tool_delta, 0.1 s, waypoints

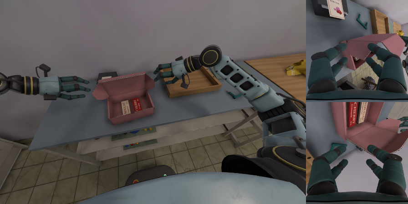R 36 321 395, -76 61 21, -64 -68 -34, 44, tips 18 -30 131, 19 30 131, -19 30 131, -19 -30 131. L -306 322 319, 61 62 51, 73 -68 -5, 44, tips 19 30 131, 19 -30 131, -19 -30 131, -19 29 131. Base. Camera 512, 0 79 61, 100 0 0

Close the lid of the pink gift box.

R495495504498507530501t500500500i500500500m500501500r500499500 L506495503498493470501t500500499m500500500r500501500 B500501500
